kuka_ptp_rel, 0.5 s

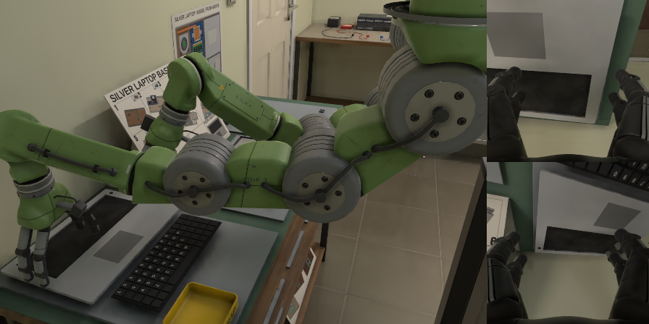R joints -24 14 43 69 139 124 55, 608 41 927, 39 22 -89, -30 95 11, 125, tips 18 -70 146, 18 70 147, -18 70 147, -18 -70 147. L joints 9 44 28 31 139 131 34, 667 255 871, -1 -11 -99, 2 99 -11, 124, tips 19 70 147, 18 -70 147, -18 -70 147, -18 70 147. Torso joints 638. Base. Camera 122 709 1392, 31 -82 -47, -94 -35 -1

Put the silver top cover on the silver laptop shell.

R: PTP_REL {A1 0.61, A2 33.71, A3 -22.98, A4 -32.73, A5 2.94, A6 -1.46, A7 14.74}
R: GRIP(124.4)
L: PTP_REL {A1 -0.03, A2 -0.53, A3 0.61, A4 0.25, A5 -0.30, A6 0.43, A7 -0.23}
L: GRIP(124.0)
